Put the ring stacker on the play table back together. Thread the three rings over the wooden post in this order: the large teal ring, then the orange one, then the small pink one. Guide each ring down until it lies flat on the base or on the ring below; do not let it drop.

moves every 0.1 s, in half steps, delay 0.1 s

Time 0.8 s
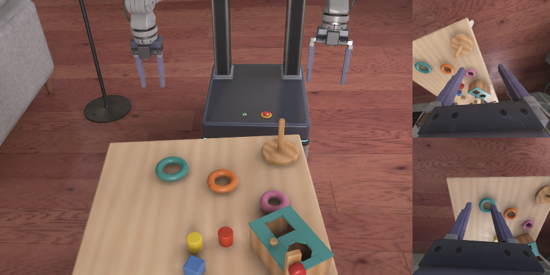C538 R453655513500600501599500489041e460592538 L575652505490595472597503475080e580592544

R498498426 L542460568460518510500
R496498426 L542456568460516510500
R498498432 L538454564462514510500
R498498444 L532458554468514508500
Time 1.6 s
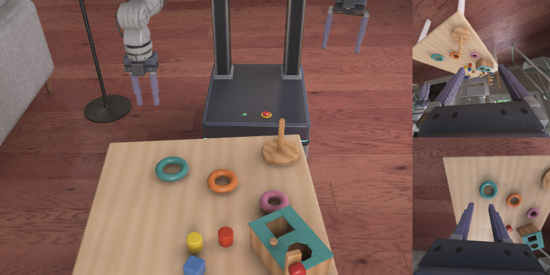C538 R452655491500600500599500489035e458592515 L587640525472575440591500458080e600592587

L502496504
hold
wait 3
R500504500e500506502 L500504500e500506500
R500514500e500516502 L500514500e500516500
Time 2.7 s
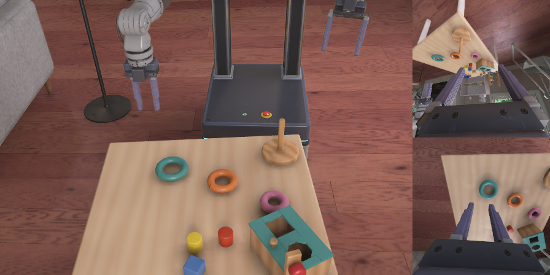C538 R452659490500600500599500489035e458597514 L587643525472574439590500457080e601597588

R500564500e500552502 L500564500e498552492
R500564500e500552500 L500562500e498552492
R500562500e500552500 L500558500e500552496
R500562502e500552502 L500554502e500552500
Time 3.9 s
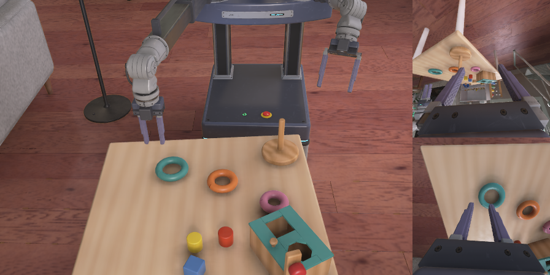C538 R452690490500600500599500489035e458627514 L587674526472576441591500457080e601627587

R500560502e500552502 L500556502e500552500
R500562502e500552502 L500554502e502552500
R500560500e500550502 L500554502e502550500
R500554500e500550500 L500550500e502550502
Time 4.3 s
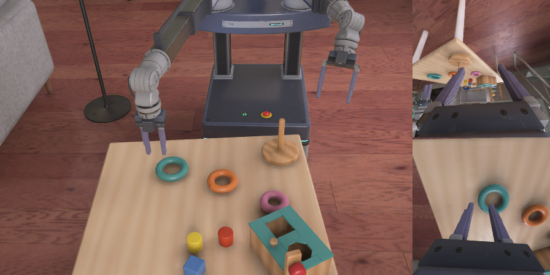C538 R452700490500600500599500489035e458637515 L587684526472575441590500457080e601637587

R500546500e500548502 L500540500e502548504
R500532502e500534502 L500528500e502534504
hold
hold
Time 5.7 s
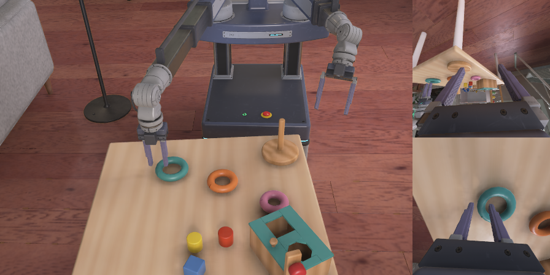C538 R452710490500600500599500489035e458647514 L587694525472574439591500457080e601647588

R500508500 L500508500
R500508500 L500508500
R500508502 L500510500
R500508500 L500508502
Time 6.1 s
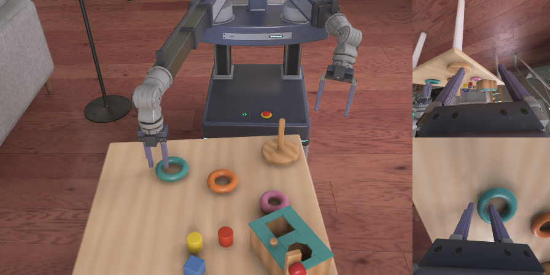C538 R452712490500600500599500489035e458649514 L587696525472574439591500457080e601649588

R500508500 L500508502
R500506500 L500506500
R500506502 L500506500
hold
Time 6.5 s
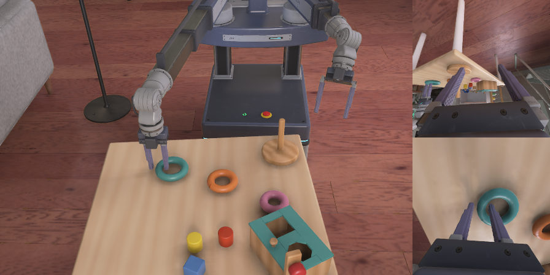C538 R452714490500600500599500489035e458651514 L587697526472574439591500457080e601651588

R500502500 L500502502
hold
hold
L500498500
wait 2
R500498502500500500493
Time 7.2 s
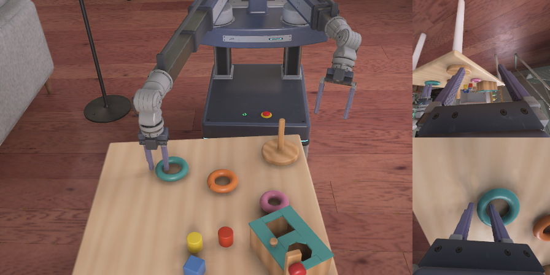C538 R452714490500600500599500489035e458651514 L587698526472574439591500457080e601651588

hold
hold
R500498500
R500498500500500500493
hold
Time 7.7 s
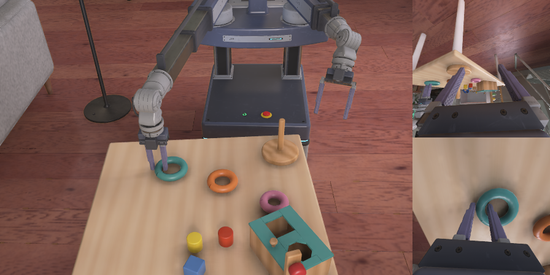C538 R452714490500600500599500489028e458651514 L587698526472574439591500457080e601651588

hold
hold
R500498500498500500493
R500498500498500500504
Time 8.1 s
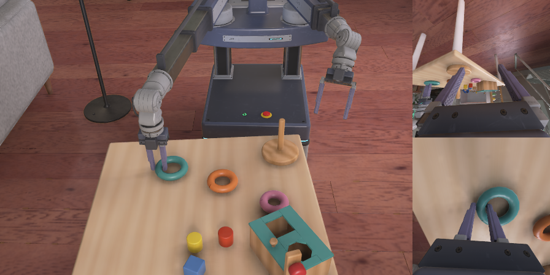C538 R452714490500600500599500489026e458651514 L587698526472574439591500457080e601651588

hold
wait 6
R500492500e502494500 L500492500e500494500
R500480500e502482500 L500480500e500482500
R502464502e502466500 L500464500e500466500
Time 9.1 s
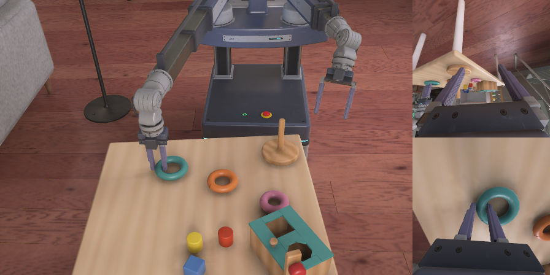C538 R452714490500600500599500489025e458651515 L587698525472574439591500457080e601651588

R500450502e500456498 L500450502e502456502
R500438500e500450498 L500438502e502450504
R500430500e500448498 L500432502e504448508
R500434500e500448498 L500436500e502448504
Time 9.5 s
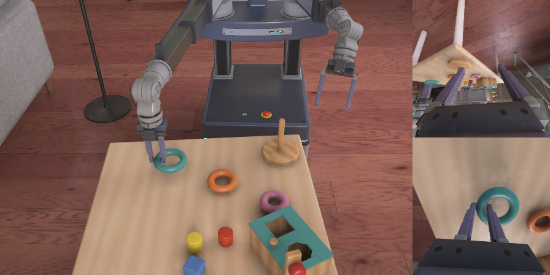C538 R452705490500600500599500489025e458644515 L587689526471574439590500457080e601644588

R500432502e500448498 L500438500e502448502
R500432500e500450498 L500438500e502450500
R500432500e500448498 L500438500e502448502
R500432500e500448498 L500438500e502448502
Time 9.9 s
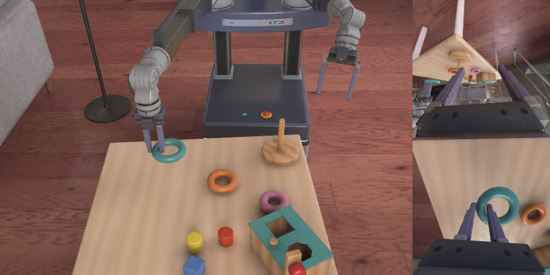C538 R452695490500600500599500489025e458634515 L587678526471573438590500457080e601634589

R500434502e500448498 L500440500e500448500
R500434502e500450498 L500442502e500450500
R500434502e500448498 L500442502e500448500
R500440500e500448498 L500446500e500448498
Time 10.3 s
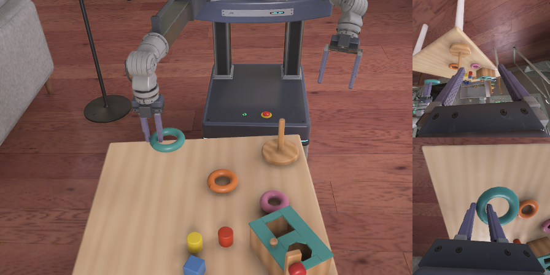C538 R452685490500600500599500489025e458624515 L587668526471573438590500457080e601624589

R500450500e500452498 L500456500e498452494
R500466500e500470498 L500472500e500470494
hold
hold
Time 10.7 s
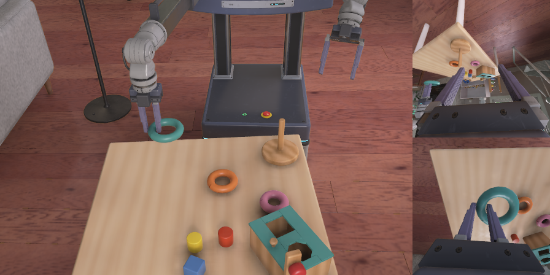C538 R452677490500600500599500489025e458615515 L587661526472574440591500457080e601615588

hold
R526498506
R554498510
R588498515
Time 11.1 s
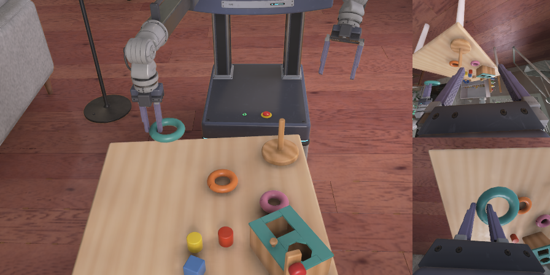C538 R454678491500600500599500489025e459615515 L587662525472574440590500457080e601615588

R606498519
R616498521
R618498521
R618498521
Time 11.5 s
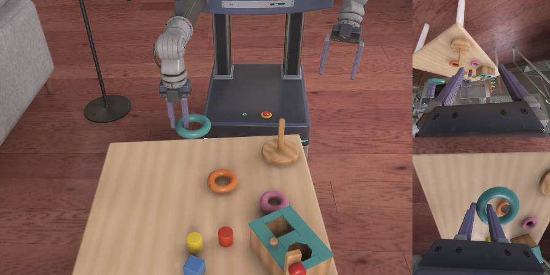C538 R474678494500600499599500489025e475615519 L587662525472574440591500457080e601615588

R618498521
R618498521
R616498519
R618498521
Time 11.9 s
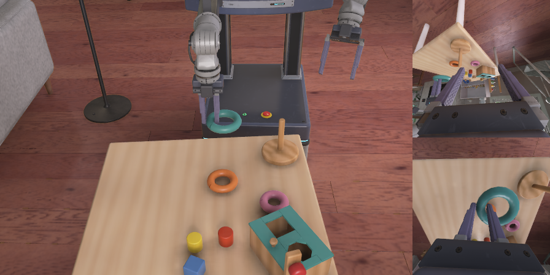C538 R496678498500600500599500489025e494615523 L587662525472574440591500457080e601615588

R618498521
R618498521
R614498519
R602498517
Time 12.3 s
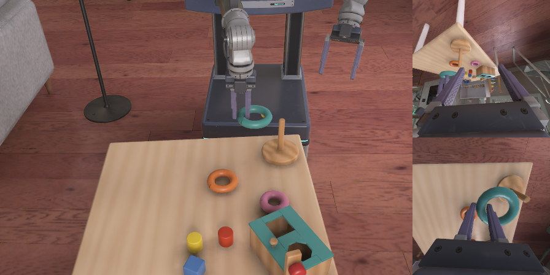C538 R518678502500600500599500489025e513615527 L587662526472574440591500457080e601615588

R584498515
R560498512
R538498508
R520498504
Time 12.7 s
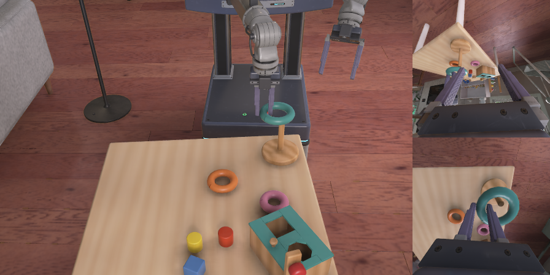C538 R533678504500600500599500489025e528615529 L587662526472574440591500457080e601615588

hold
hold
R500498500
hold
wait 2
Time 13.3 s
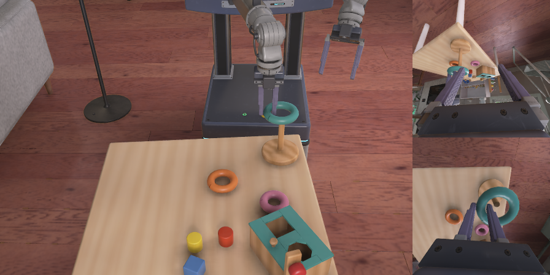C538 R535678505500600500599500489025e530615529 L587662526472574440591500457080e601615588

hold
R498498502
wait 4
R500506500e500508498 L500506500e500508500
R500518500e500520498 L500518502e500520500
R500536500e500536498 L500536502e500536500
R500550500e500546498 L500550502e500546498
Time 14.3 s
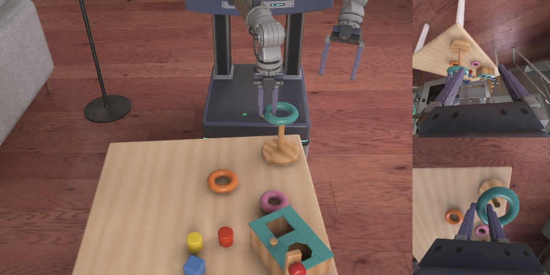C538 R534679505500600500599500489025e530616529 L587663525472574440591500457080e601616588

R498562500e500552498 L500562500e498552492
R498564502e500552498 L498564500e498552492
R498562502e500552498 L498558500e498552496
R500562502e500550498 L500556500e500550498
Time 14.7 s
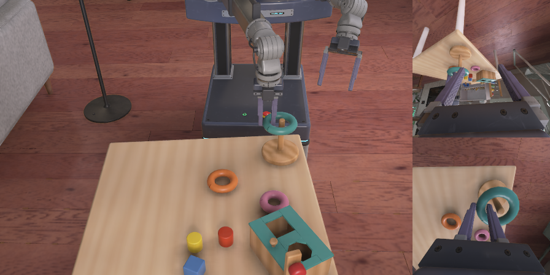C538 R534688505500600500599500489025e530626529 L587673526472575441590500457080e601626587

R500562500e500552498 L500554500e502552500
R500562500e500552498 L500558500e500552498
R500562500e500552498 L500558502e500552498
R500562500e500552498 L500556502e500552500
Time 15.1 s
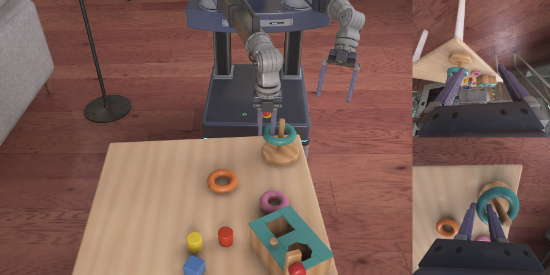C538 R534698505500600500599500489025e530636530 L587683525472575441591500457080e601636587

R500556500e500550498 L500550500e502550502
R500546500e500548498 L500540500e502548506
R500530500e500532498 L500526500e502532504
hold
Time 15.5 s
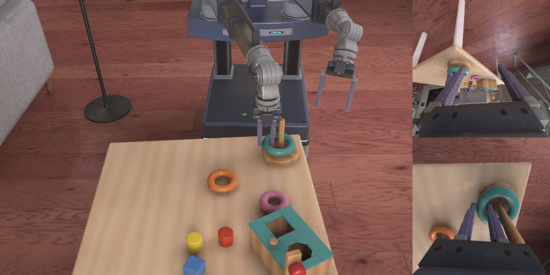C538 R534708505500600500599500489025e530646529 L587693525472575440591500457080e601646588

hold
hold
R500500500
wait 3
R500500500500500500510
R500500500500500500504
hold
hold
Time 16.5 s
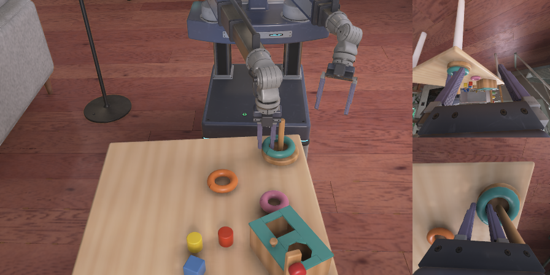C538 R534710504500600499599500489025e530647529 L587694526472574439591500457080e601647588

hold
hold
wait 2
R498496500 L500494500
R498484500e502486498 L500484500e500486500
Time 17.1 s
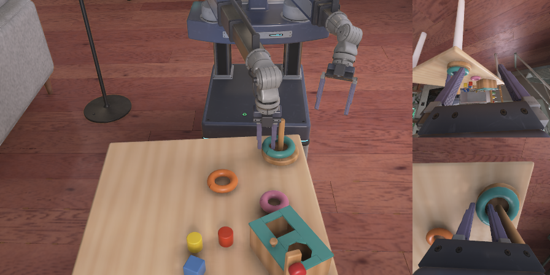C538 R535710504501600499599499489029e530647529 L587694526472574439591500457080e601647588

R498468500e500470498 L500468500e500470500
R500456500e500458498 L498456502e500458500
R500458500e500460498 L498458502e500460500
R500472500e500474500 L498472500e500474500
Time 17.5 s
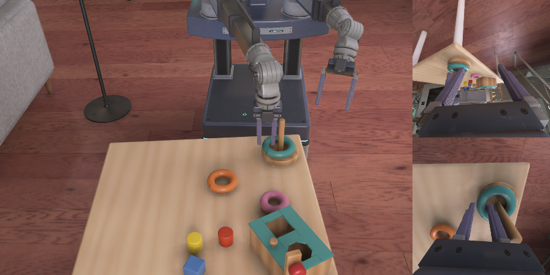C538 R534705504500600499599500489029e530643529 L587688526471574439590500457080e601643588

L500488500
hold
hold
hold
R476498484
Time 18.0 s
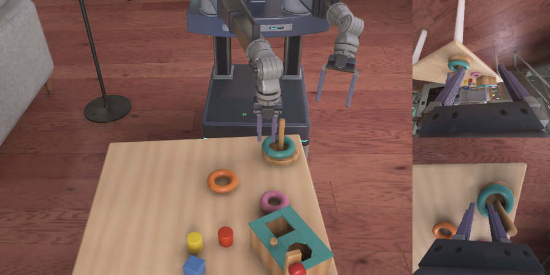C538 R534702504500600499599500489029e530640529 L587686526472574439591500457080e601640588

R452498468
R422498446
R410498437500500500506
R398498429
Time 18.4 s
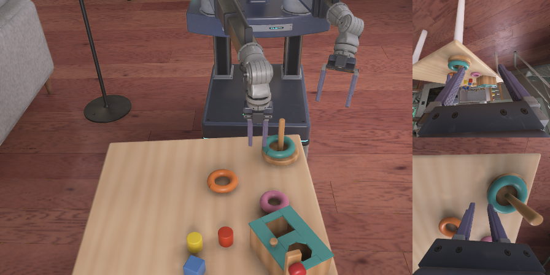C538 R525702498500600500599500489029e524640524 L587686526471574439590500457080e601640588

R398498429
R398498429
R402498431
R418498443
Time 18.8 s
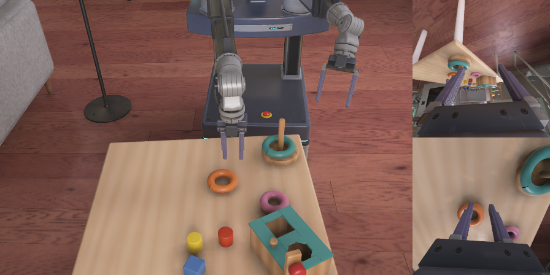C538 R506702484500600500599500489035e507640511 L587686526472574439591500457080e601640588

R438498458
R454498468
R464498476
R472498482
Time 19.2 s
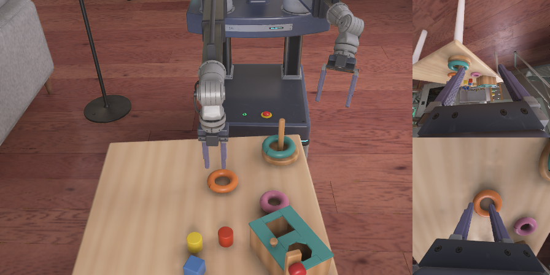C538 R494702476500600500599500489035e496640502 L587686526472574439591500457080e601640588

R484498490
hold
R498498498
hold
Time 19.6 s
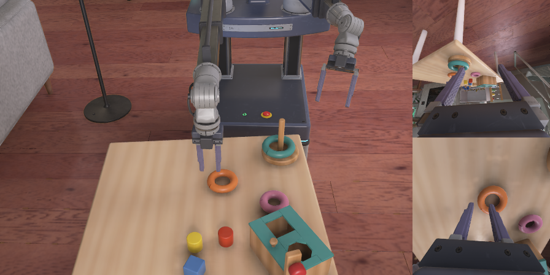C538 R491702474500600500599500489035e492640499 L587686526472574439590500457080e601640588

hold
R500502502 L500502500
R500514502e500518500 L500514500e500518500
R500530502e500532500 L500530500e500532500
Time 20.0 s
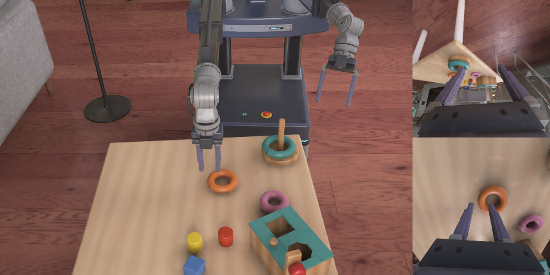C538 R491703474500600499599500489035e492640499 L587687525472574439591500457080e601640588

R500536500e500538500 L500536502e500538500
R500528500e500530500 L500528502e500530500
hold
hold
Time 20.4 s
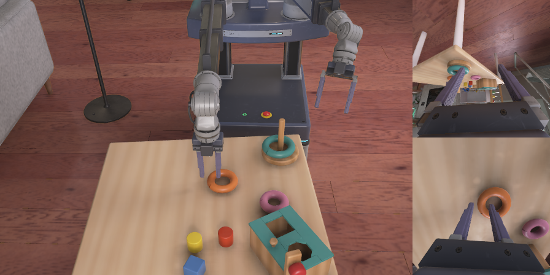C538 R491709474500600500599500489035e492646499 L587693526472574439591500457080e601646588

hold
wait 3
R500500500 L500500500
R500502500 L500502500
R500504500 L500504500
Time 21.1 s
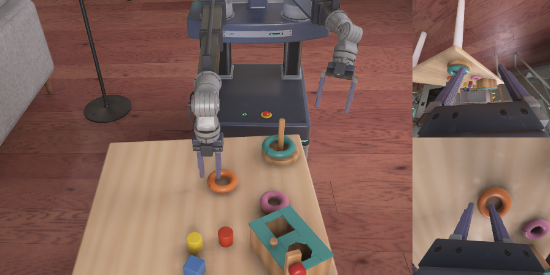C538 R491709474500600499599500489035e492646499 L587693526472574439591500457080e601646588

R500504502 L500504500
R500506502 L500506502
R500506502 L500506502
R500508500 L500508502
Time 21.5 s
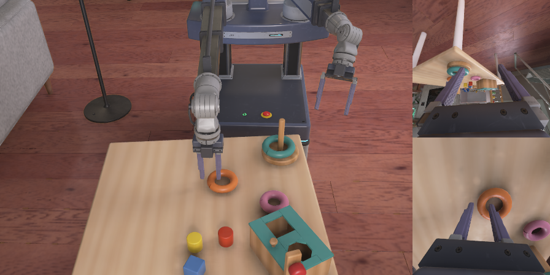C538 R491710474500600499599500489035e492647499 L587694526472574439591500457080e601647588

R500508500 L500508500
R500508500 L500508500
R500508500 L498508500
R500508500 L498508500
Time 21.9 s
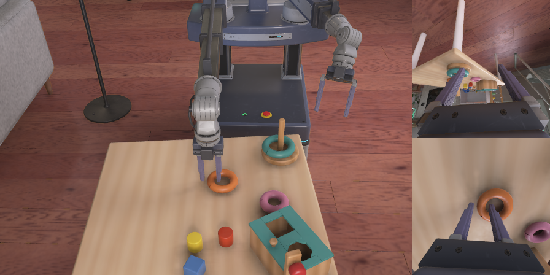C538 R491712474500600500599500489035e492649499 L587696526472574439591500457080e601649588

R500508500 L500508500
R500506502 L500506502
L500504502
R500502502
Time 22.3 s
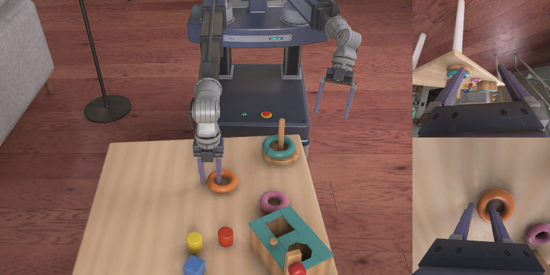C538 R491714474500600500599500489035e492651499 L587698526472574439591500457080e601651588

R500500500
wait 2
R500496500500500500493
hold
L500498500
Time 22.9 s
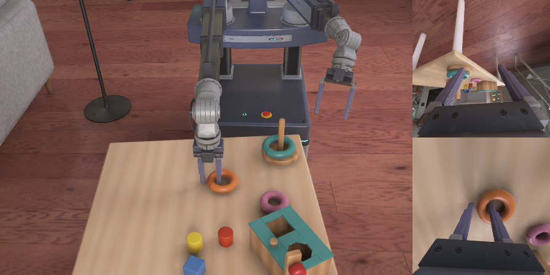C538 R491714474500600500599500489035e492652499 L587698526472574439591500457080e601652588

R500498502
hold
R500498502500500500493
hold
